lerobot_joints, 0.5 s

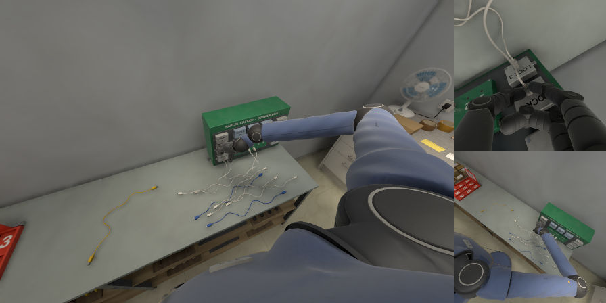R joints 66 62 -94 118 -29 -44 58, 769 -293 192, 66 11 -75, 34 84 43, 0, tips 0 -19 173, 15 6 173, -15 -25 119. Torso joints 931. Base. Head -24 47. Camera 129 -41 926, 62 -27 -73, -40 -92 0
{"j1.pos": 66.0, "j2.pos": 62.1, "j3.pos": -94.2, "j4.pos": 117.8, "j5.pos": -29.1, "j6.pos": -44.3, "j7.pos": 58.3, "grip.pos": 0, "thumb_x.pos": 0.0, "thumb_y.pos": -19.4, "thumb_z.pos": 173.2, "index_x.pos": 15.2, "index_y.pos": 5.5, "index_z.pos": 173.2, "middle_x.pos": -15.2, "middle_y.pos": -25.4, "middle_z.pos": 119.2, "t1.pos": 930.8, "forward.pos": 0.0, "left.pos": 0.0, "turn_left.pos": 0.0, "pan.pos": -23.6, "tilt.pos": 46.9}

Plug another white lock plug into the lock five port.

{"j1.pos": 66.0, "j2.pos": 62.1, "j3.pos": -94.2, "j4.pos": 117.8, "j5.pos": -29.1, "j6.pos": -44.3, "j7.pos": 58.4, "grip.pos": 5, "thumb_x.pos": 0.0, "thumb_y.pos": -33.1, "thumb_z.pos": 169.8, "index_x.pos": 15.2, "index_y.pos": 16.1, "index_z.pos": 180.0, "middle_x.pos": -15.2, "middle_y.pos": -25.4, "middle_z.pos": 119.4, "t1.pos": 930.7, "forward.pos": 0.0, "left.pos": 0.0, "turn_left.pos": 0.0, "pan.pos": -23.6, "tilt.pos": 46.9}
